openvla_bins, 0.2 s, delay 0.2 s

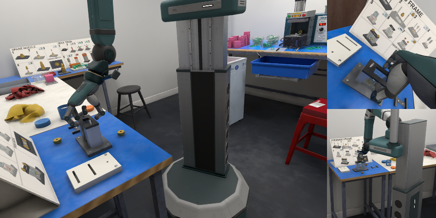R -248 48 682, 15 93 34, -81 31 -49, 31, tips 15 15 107, 16 79 108, 6 44 65. Base. Camera 1164, -10 -91 -39

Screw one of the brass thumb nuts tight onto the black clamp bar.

127 115 122 128 128 128 85 128 128 128 128 128 128 128 128 130 128 128 128
